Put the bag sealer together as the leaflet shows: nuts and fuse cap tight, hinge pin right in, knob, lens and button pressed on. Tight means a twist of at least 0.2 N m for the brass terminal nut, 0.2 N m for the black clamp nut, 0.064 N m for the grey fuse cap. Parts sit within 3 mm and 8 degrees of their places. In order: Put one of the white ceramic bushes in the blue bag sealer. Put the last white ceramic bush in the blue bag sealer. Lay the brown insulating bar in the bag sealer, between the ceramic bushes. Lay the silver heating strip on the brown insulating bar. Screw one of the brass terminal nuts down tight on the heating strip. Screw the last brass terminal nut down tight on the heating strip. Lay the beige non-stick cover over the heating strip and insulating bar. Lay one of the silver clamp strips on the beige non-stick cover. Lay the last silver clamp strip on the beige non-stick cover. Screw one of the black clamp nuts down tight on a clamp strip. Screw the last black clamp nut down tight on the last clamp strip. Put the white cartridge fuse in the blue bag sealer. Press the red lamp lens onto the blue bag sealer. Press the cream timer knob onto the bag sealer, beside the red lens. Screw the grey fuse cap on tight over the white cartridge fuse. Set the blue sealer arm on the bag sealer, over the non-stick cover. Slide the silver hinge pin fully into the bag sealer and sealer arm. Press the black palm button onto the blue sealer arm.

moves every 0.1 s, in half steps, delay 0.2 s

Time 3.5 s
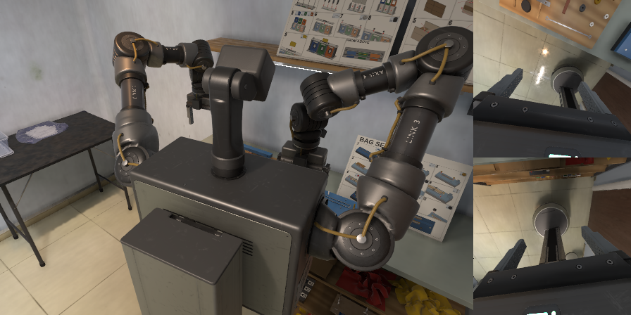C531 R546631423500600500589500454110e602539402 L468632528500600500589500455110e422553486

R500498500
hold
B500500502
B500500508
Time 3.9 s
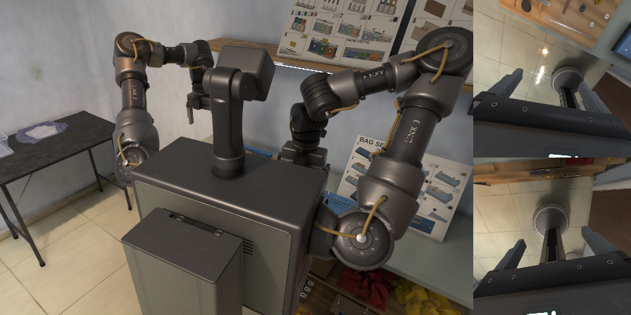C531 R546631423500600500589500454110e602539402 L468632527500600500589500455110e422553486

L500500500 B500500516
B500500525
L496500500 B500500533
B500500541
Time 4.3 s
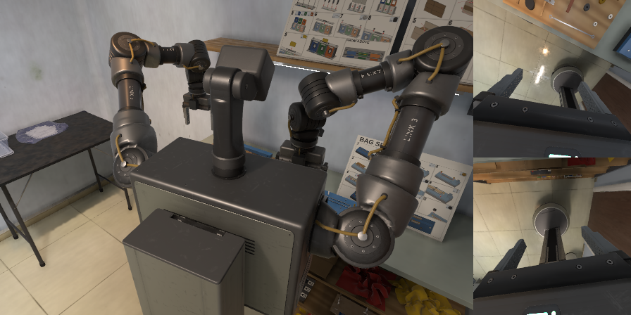C531 R544631426500600500591500458110e600539407 L462632526500600500591500459110e417553483

B500500548
R498500501 L497500499 B500500554
B500500561
B500500565
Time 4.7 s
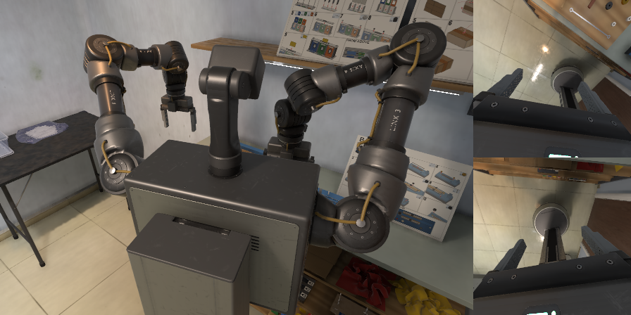C531 R534631433500600500596500472110e593539422 L438632520500600500596500472110e401553471

L498498499 B500500571
R498498498 B500500575
B500500578
L500500498 B500500580
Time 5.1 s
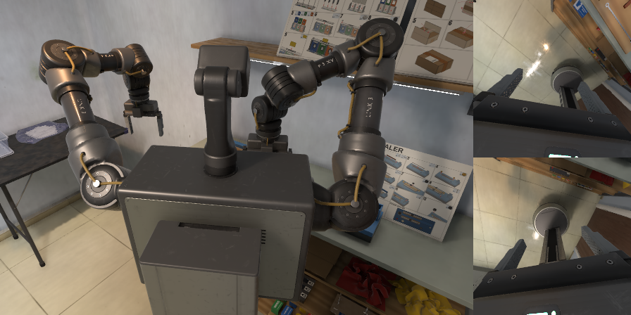C531 R516631441500600500600500496110e579539442 L402632502500600500600500496110e380553449

B500500581
B500500582
B500500580
B500500579
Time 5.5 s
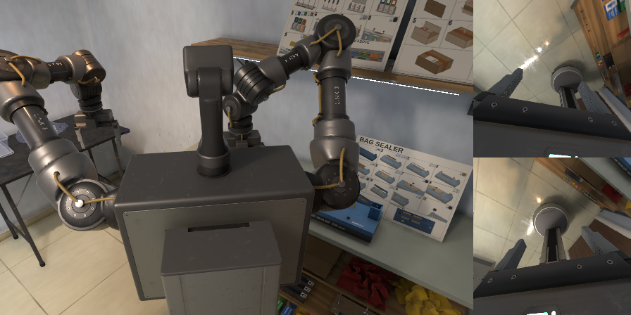C531 R499631444500600500598500518110e557539461 L374632479500600500598500518110e363553419

B500500577
B500500575
B500500571
B500500566
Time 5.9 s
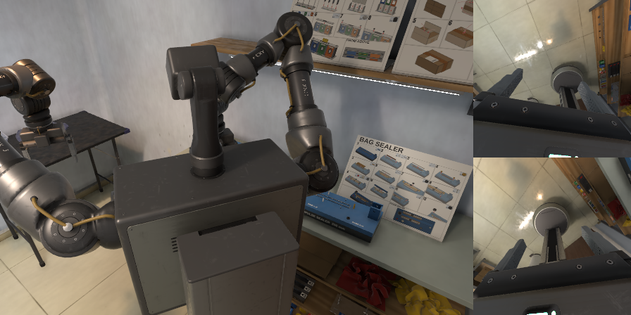C531 R480631444500600500591500540110e532539474 L351632448500600500591500541110e354553386

B500500561
B500500554
B500500547
L503498502 B500500540
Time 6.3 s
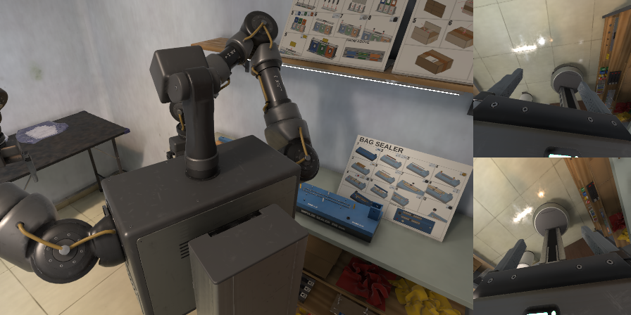C531 R466631440500600500582500557110e511539479 L338632420500600500582500557110e352553360

B500500532
R503500502 B500500524
L500500503 B500500517
L502500504
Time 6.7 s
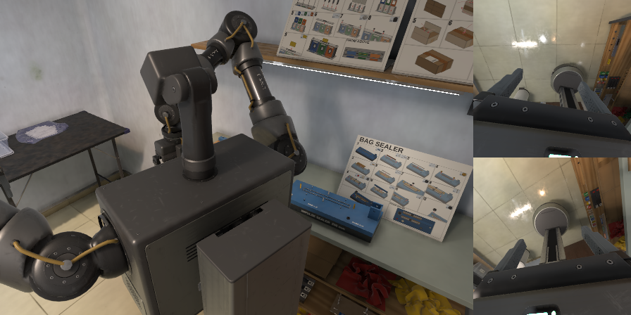C531 R458631437500600500576500565110e500539481 L333632403500600500575500566110e354553346

B503500502
B509500500
B518500500
B527500499
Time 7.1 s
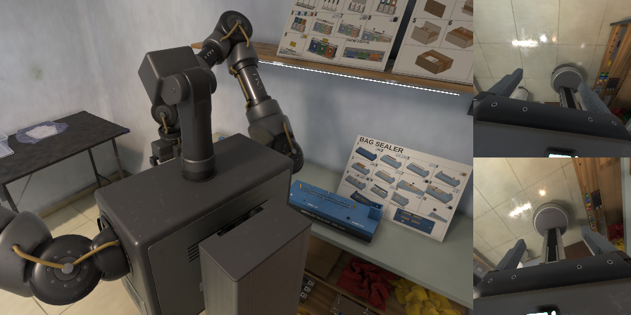C531 R457631437500600500575500566110e497539482 L332631403500600500575500566110e353553345

B536500500
B543500500
L496502505 B549500500
B555500500
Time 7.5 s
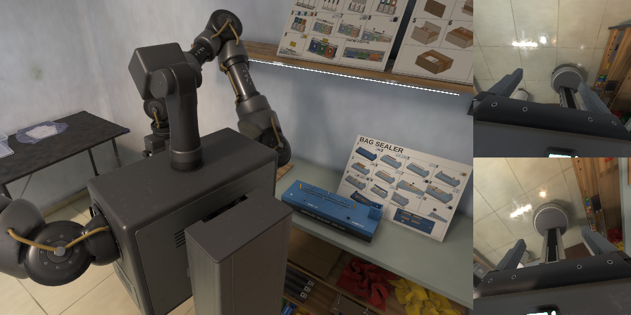C531 R447631449500600500575500566110e487539493 L322632414500600500575500566110e343553356

B560500501
B563500501
B567500501
B570500501
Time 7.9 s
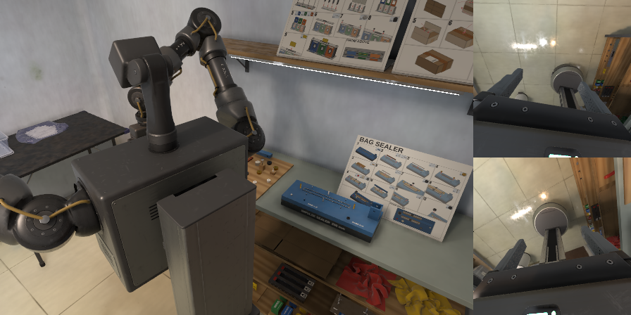C531 R427631471500600500575500566110e470539513 L302632436500600500575500567110e326553376

B570500501
B569500501
B567500501
B566500501
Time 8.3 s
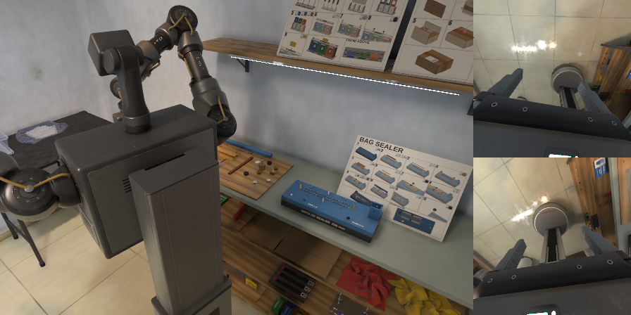C531 R409631491500600500575500566110e449539535 L284632456500600500575500567110e306553398

B561500501
B555500501
B550500500
B544500500
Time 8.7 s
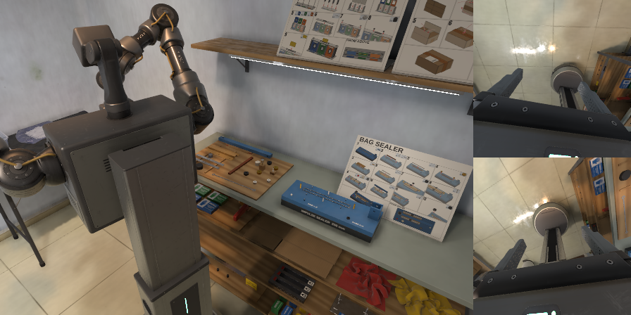C531 R390631511500600500575500567110e431539556 L265632476500600500574500567110e288553418

B537500500
B529500501
B520500500
B511500500
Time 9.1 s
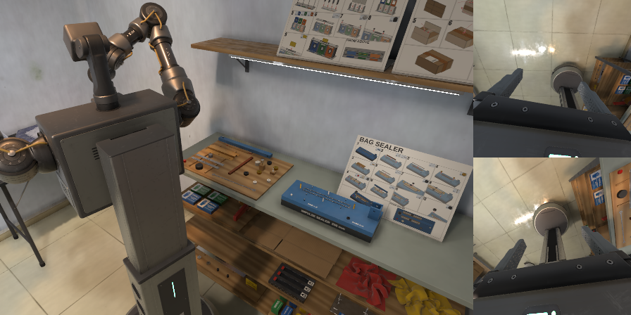C531 R379631524500600500575500567110e419539568 L254632489500600500574500567110e276553430

B504500498
B500500491
B499500479
B499500466
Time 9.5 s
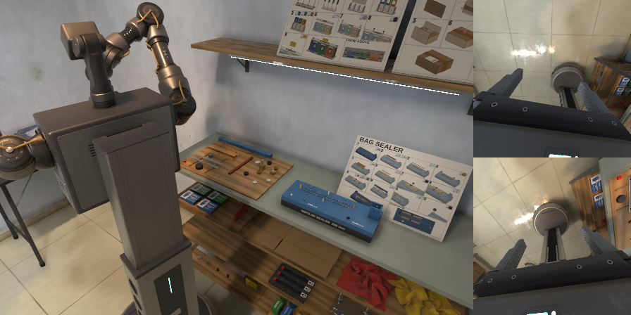C531 R378631526500600500575500566110e419539570 L253632492500600500575500566110e274553434

L502500507 B500500455
R504502505 B500500445
L504500505 B500500437
B500500431
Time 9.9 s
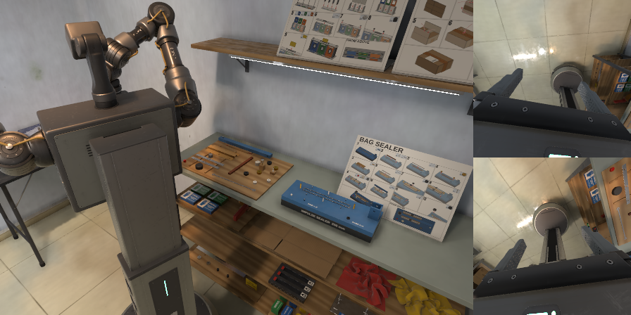C531 R388631530500600500583500556110e434539568 L259632512500600500583500556110e273553452

B500500427
B500500424
B500500424
B500500426
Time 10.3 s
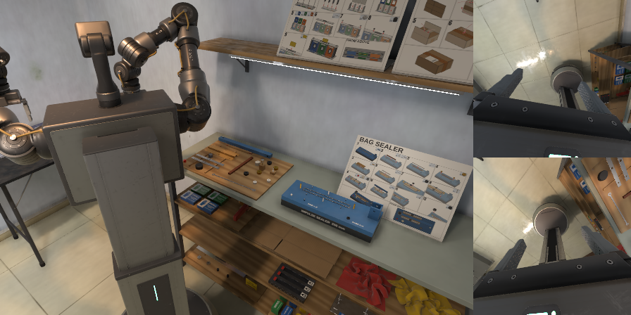C531 R405631533500600500593500536110e458539561 L276632545500600500593500536110e276553483

B500500431
B500500436
B500500444
B500500454
